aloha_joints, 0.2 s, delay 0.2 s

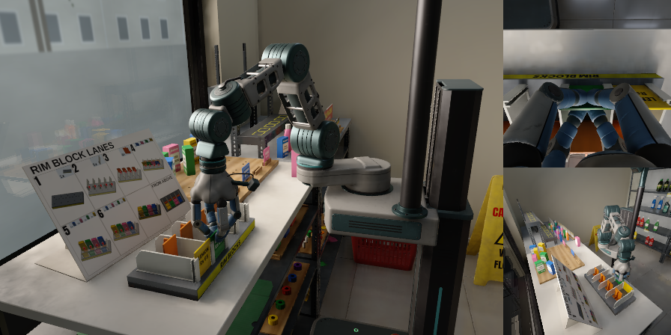R joints -24 -43 24 97 0 59 23, 373 441 957, 1 1 -100, 72 69 1, 3, tips 0 -11 155, 11 0 157, 0 11 157, -11 0 157. Torso joints 595. Base. Camera 5 1202 1395, 32 -89 -31, -94 -33 -4
[-0.423, -0.742, 0.414, 1.687, 0.008, 1.032, 0.396, 0.02, 0.000, -0.011, 0.155, 0.011, 0.000, 0.157, 0.000, 0.011, 0.157, -0.011, 0.000, 0.157, 0.595, 0.000, 0.000, 0.000]

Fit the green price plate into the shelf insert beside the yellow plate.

[-0.423, -0.742, 0.414, 1.686, 0.009, 1.033, 0.396, 0.13, 0.000, -0.021, 0.155, 0.022, 0.000, 0.157, 0.000, 0.022, 0.157, -0.022, 0.000, 0.157, 0.595, 0.000, 0.000, 0.000]
